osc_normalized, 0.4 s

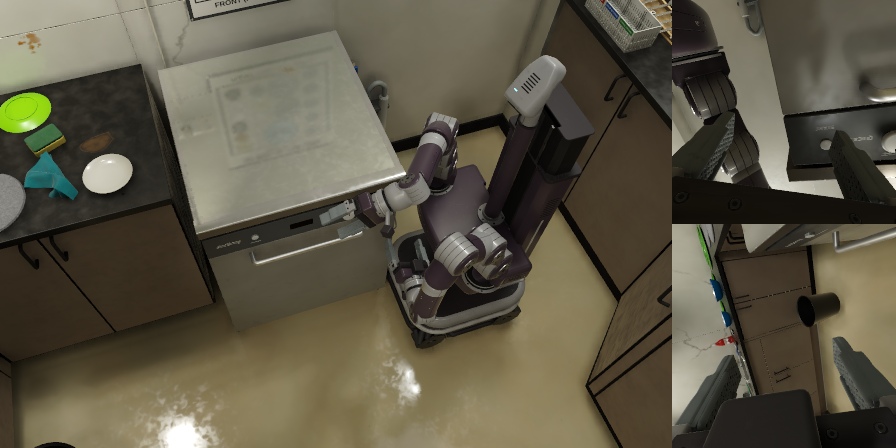R 513 97 943, 89 -8 -45, -45 -1 -89, 94. L 282 60 664, -12 -99 4, 93 -10 36, 94. Base. Camera 753 857 2241, -16 -50 -85, -95 31 0

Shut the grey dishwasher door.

done
